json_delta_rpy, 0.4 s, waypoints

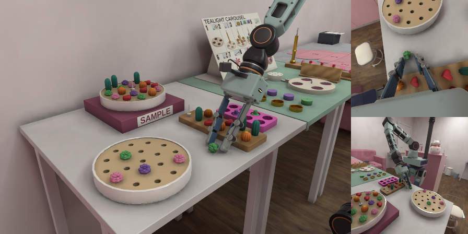R 402 253 25, 0 58 -81, 100 0 0, 36. Camera 3 754 377, 68 -60 -41, -67 -74 -2

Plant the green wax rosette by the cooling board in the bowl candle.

{"arm": {"position": {"x": -1.0, "y": 0.1, "z": 13.0}, "rotation": {"roll": -0.1, "pitch": 0.1, "yaw": 0.0}, "grip": 0.27}}
